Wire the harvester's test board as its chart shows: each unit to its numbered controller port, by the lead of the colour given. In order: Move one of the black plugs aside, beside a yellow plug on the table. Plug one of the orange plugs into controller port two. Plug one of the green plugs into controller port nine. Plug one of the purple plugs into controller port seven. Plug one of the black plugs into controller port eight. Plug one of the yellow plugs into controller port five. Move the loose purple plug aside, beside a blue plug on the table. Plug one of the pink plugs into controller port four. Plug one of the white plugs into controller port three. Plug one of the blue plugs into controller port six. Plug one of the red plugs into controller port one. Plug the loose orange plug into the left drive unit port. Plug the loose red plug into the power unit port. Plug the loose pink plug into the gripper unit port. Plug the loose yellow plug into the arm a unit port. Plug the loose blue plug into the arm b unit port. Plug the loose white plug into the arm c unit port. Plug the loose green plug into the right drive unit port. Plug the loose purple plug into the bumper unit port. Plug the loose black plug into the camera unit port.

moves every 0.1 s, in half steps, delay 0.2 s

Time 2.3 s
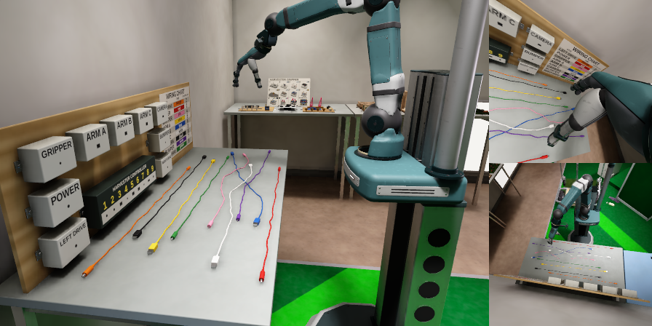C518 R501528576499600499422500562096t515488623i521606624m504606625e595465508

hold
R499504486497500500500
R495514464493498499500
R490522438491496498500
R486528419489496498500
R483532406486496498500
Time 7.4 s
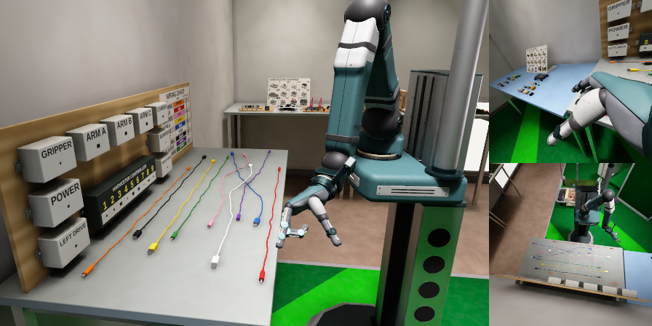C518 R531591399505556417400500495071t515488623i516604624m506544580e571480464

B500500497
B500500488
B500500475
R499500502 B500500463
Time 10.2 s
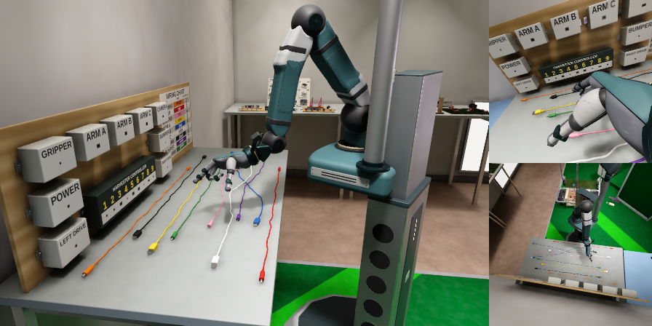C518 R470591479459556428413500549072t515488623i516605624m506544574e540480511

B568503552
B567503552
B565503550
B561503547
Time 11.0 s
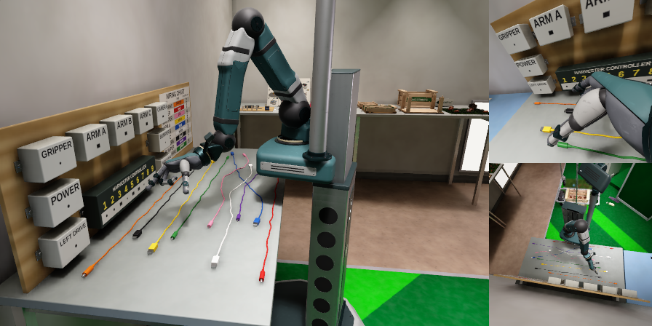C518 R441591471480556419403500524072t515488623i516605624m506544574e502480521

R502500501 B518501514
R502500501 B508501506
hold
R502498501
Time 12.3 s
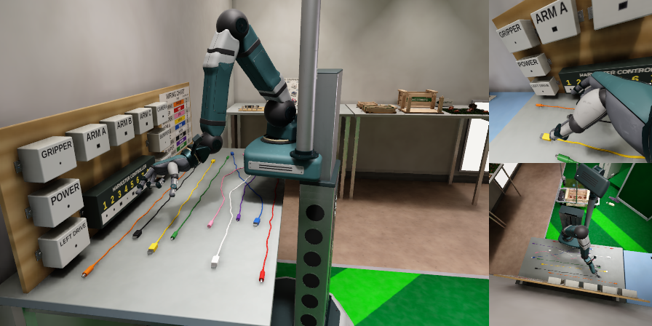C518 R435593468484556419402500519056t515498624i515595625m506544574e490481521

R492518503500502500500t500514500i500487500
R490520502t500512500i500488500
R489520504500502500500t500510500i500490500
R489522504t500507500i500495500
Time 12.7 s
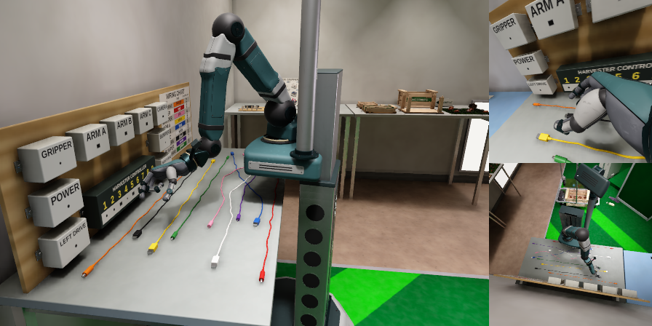C518 R434596468484556419402500520034t515513624i515580625m506544574e486484519

R489524504500502500500t500502500i500497500
R487526502500502500500t500502500
R486526504500502500500t500503499i500494499
R488524505500502500500t499500500i499500500
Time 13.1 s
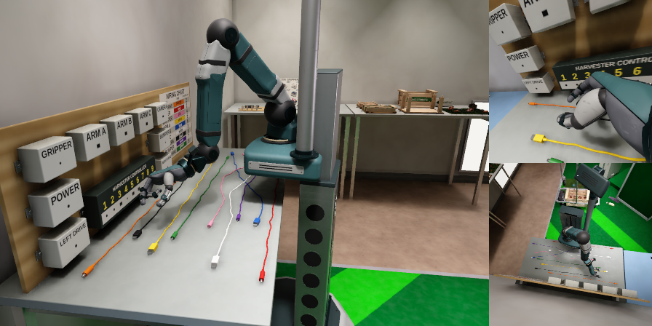C518 R431601469483556419402500521020t515522624i515571625m506544574e482488517

R489522504500502500500t500506499i500494499m500500499
R489524504500502500500t500500501i500502500m500500501
R489522504m500500501
R489520504500502500500i500503501m500500501
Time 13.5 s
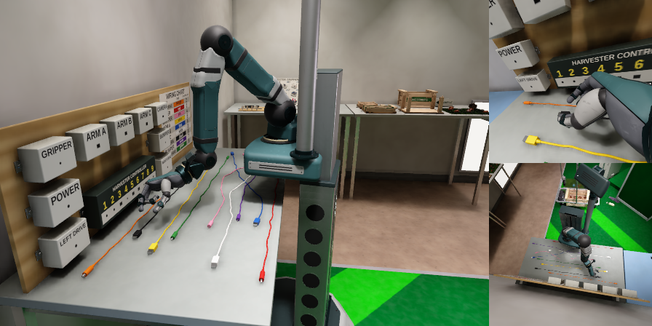C518 R428606469481556419403500523017t515524624i515568625m506544574e478493515

R492518503t500499500
R492516503500502500500
R492514503
R493514502
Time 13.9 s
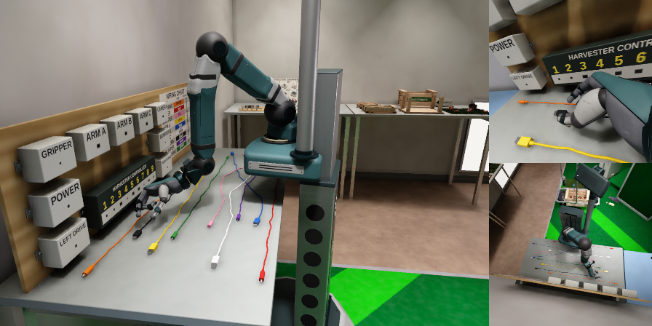C518 R426611470480556419403500524017t515524625i515570626m506543575e474497514

R494512500
R496510502
hold
hold
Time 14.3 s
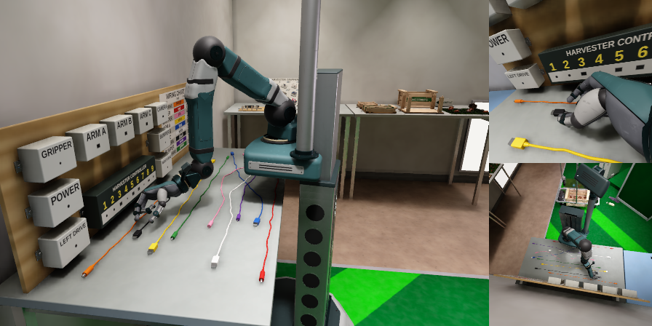C518 R425614470480556420403500524018t515524625i515570626m506543575e472500513

R499498502500500500500
hold
R500500500
hold
R495504490
R487510473500498500500
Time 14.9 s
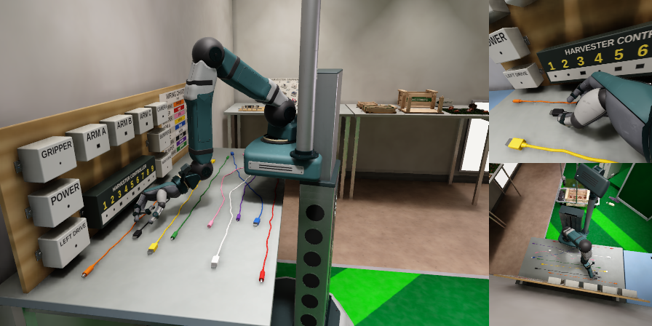C518 R424615470479556420403500525018t515524625i515570626m506543575e472500513

R483520464500496500500
R486526470500496500500
R490526481
R495522493
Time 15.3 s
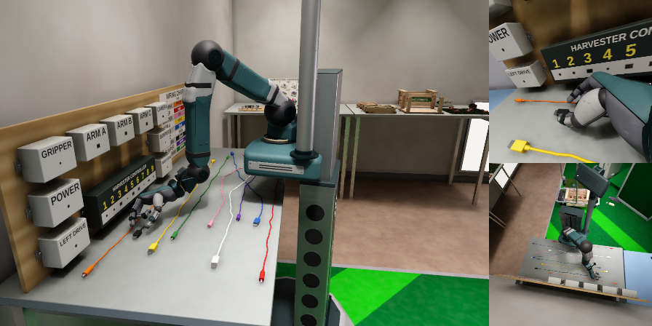C518 R422617466481556419403500523018t515524625i515570626m506543575e471503511

R498514499
hold
hold
Rt498506500i499494500
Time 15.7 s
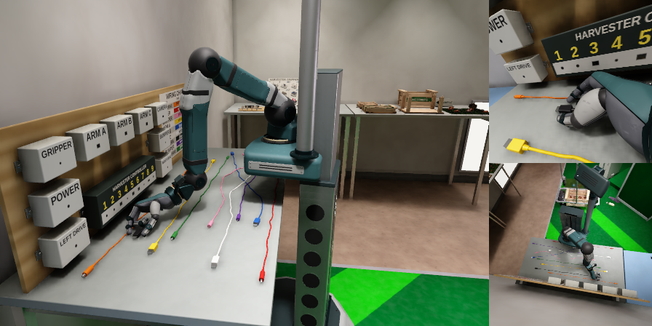C518 R421621463482556419402500522018t516524625i516570626m506543575e469507509

hold
hold
Rt499506499i500492499
Ri500492499
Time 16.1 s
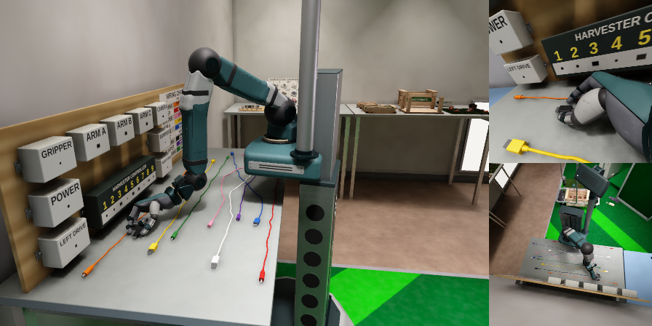C518 R421621463481555419402499522013t516528625i515568626m506543575e469508509

Rt499505499i500492499
Rt499504500i500493500
hold
Rt499501500i500496499
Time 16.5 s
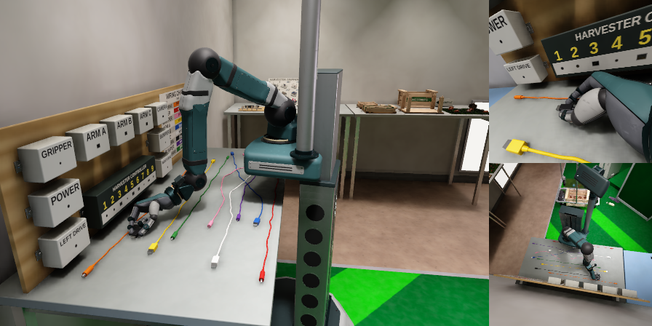C518 R420621463481555419402499522005t516532624i516562626m506543575e469508509

Rt500506497i501491496m500500498
Rt500511496i502486494m500500497
Rt500513495i502485494
Rt500514496m500500497
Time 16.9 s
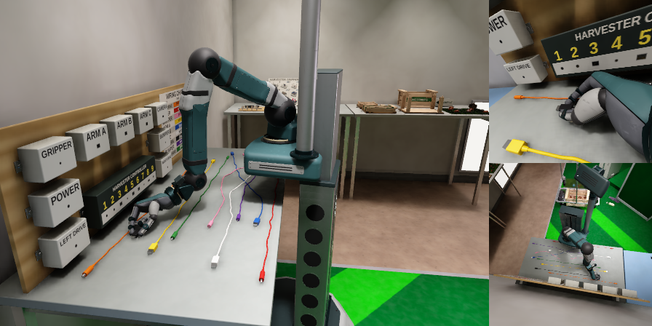C518 R421621463481555419402499522004t517533624i516559626m506544574e469508509

Rm500500497
Rt500513496m500500497
hold
Rm500500497
hold
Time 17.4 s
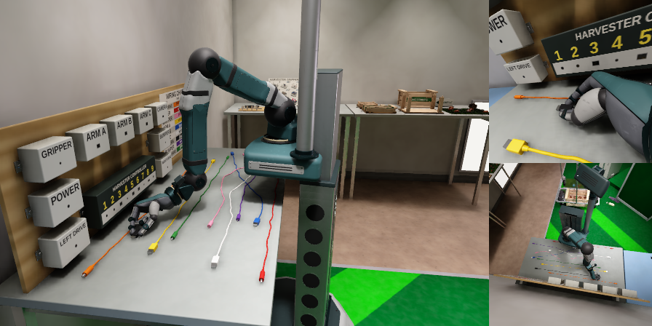C518 R421621463481555419402500522003t517533624i516559625m506544569e469508509

hold
Ri502487496m500500497
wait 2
R502496501m500501498
R503484497500500500500
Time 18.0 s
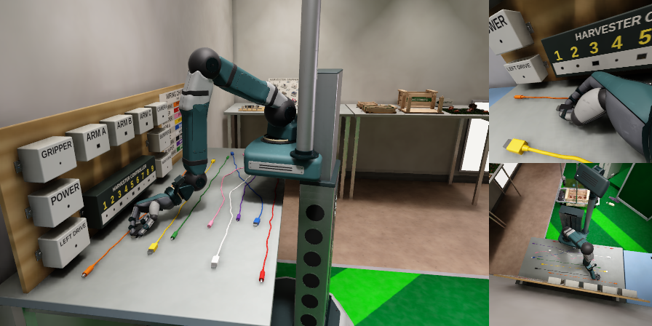C518 R421621463481555419402500522003t516533624i516559625m506544565e469508509

R503468484499498502500t500511497i502489496m500501498
R503460466500494500500t500507498i501493498
R505472436501488498500t500505499i501494498
R508490409501484498500m500500501
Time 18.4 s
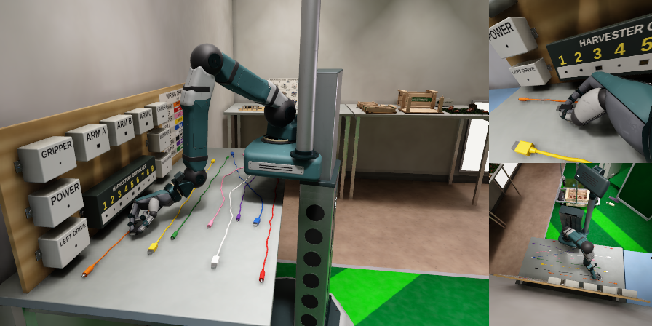C518 R421617461483555418402499521004t516533624i516559625m506545563e471505509

R511498396500484500500i501494498
R511502399500484500500t500508498i501493498
R510518421500488500500t501510497i501492497
R506532450500492500500t501511497i502490497m500500499
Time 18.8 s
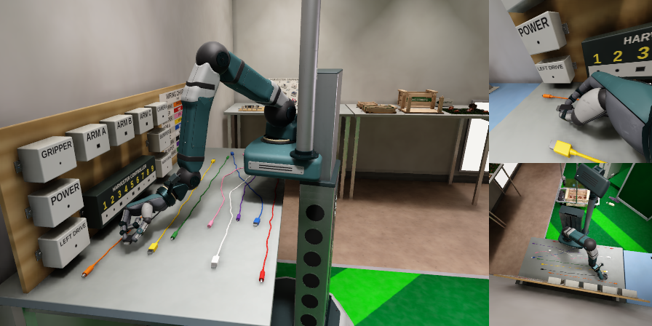C518 R423614441492556417400500510005t516532624i516559625m507545564e476504504

R504534477t501512496i502489496
R502528494t501510497i502490497
R500516500t500505498i500495498
Rt500505499m500500501
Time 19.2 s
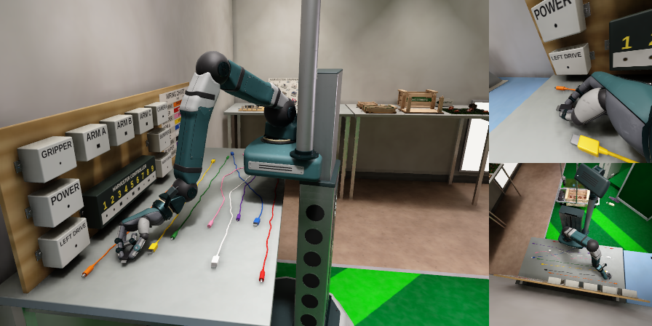C518 R424620432496556417400500505004t516533624i516559625m507545563e476510498

Rt499507498i500493498
Rt500509498i501492498
Rt500507498i501493498m500500499
Rt500502499i500498499m500500499
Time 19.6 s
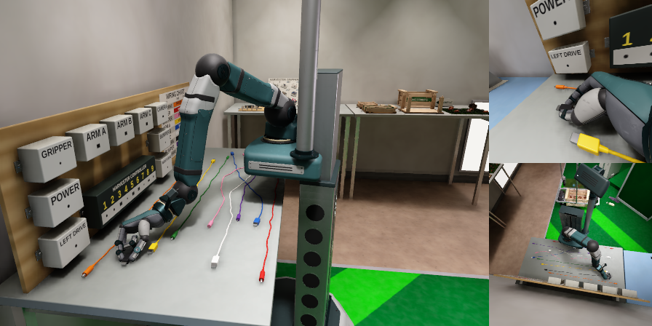C518 R424621432496555417400500505004t516532624i516559625m507545563e476512497

R502504501500500500500t500499500i500501500
Rt500497500i500504500
Rt500497500m500500501
R499504502
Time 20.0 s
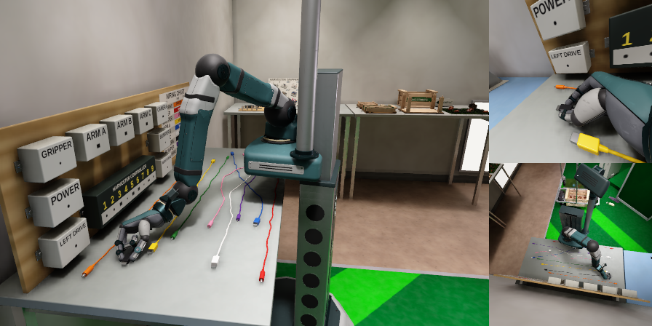C518 R424621432496555417400499505006t517531624i516559625m507545563e476512497

R499502502i499503500
R499496502t499498500
R500486503i499504501
R501468508502500501500t499500500i499503501
